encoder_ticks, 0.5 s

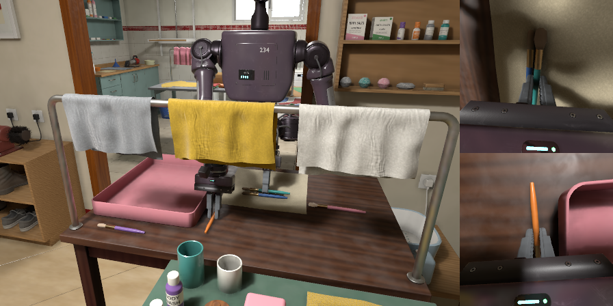R joints 29 -7 -22 69 2 -87 21, 606 -38 15, 21 0 -98, 1 -100 0, 10. L joints -4 18 -29 118 -23 -86 -34, 419 92 21, 37 0 -93, -93 1 -37, 10. Torso joints 741. Base. Camera 1380 200 510, -91 -22 -35, -24 97 0
2376,1965,1794,2830,2070,1060,2287,10,1997,2255,1719,3390,1788,1069,1661,10,741,0,0,2048

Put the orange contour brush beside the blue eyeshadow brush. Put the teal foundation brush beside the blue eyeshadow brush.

2376,1965,1794,2830,2070,1060,2287,8,1997,2255,1719,3390,1788,1069,1661,25,741,0,0,2048
